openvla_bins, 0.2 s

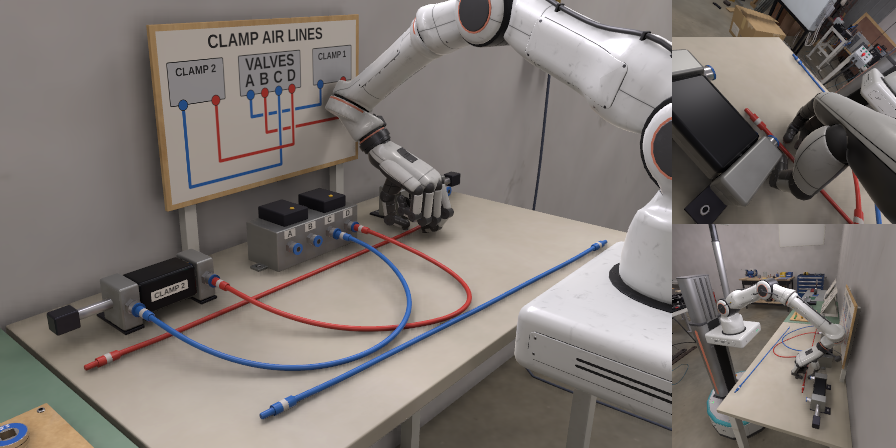R 161 17 1332, 1 94 34, 90 14 -42, 10, tips 25 44 155, 25 89 156, 8 62 106, -14 57 94, -30 55 85. Base. Camera 473, -1 -94 -34

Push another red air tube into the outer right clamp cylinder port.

128 130 128 128 128 128 18 128 128 128 127 127 128 128 128 128 128 128 128 128 128 128 128 128 128
